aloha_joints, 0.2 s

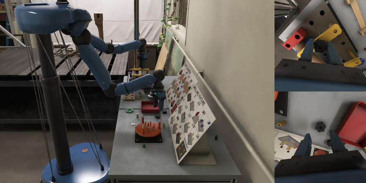R joints 29 19 95 0 -114 -34, 485 -440 80, 2 -1 -100, -8 100 -1, 51. L joints 1 52 47 0 -99 -168, 708 231 132, 0 0 -100, 24 -97 0, 35. Torso joints 690. Base. Camera -221 -1578 798, 40 82 -41, 90 -44 0
[0.025, 0.910, 0.822, 0.002, -1.732, -2.925, 0.37, 0.507, 0.338, 1.666, 0.002, -1.986, -0.586, 0.54, 0.690, 0.000, 0.000, 0.000]

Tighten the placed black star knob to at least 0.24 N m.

[0.025, 0.912, 0.818, 0.002, -1.729, -2.941, 0.49, 0.506, 0.338, 1.665, 0.002, -1.986, -0.585, 0.54, 0.690, 0.000, 0.000, 0.000]
